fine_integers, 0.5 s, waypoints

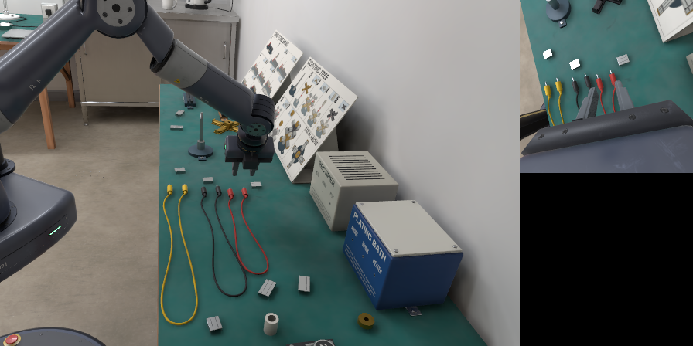R 424 460 93, -27 42 -87, 85 52 -1, 34. Base. Camera 767 -403 604, -29 83 -48, 92 37 9
42380,45967,9346,-13085,-23171,-3373,3384,0,0,0

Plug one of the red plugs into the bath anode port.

42176,48425,2015,-12538,-23410,-3286,3384,-1,2,1
